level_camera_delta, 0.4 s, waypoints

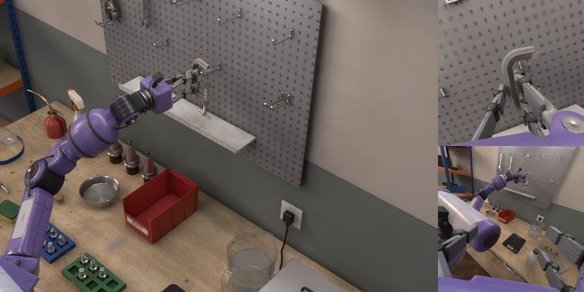R -332 1114 718, 18 25 95, 98 2 -19, 128. L -79 1004 1585, 75 -2 66, 66 10 -74, 22. Camera 1585, 0 63 78, 100 -1 0

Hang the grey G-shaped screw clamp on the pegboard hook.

R500500500 L518515516500500499479
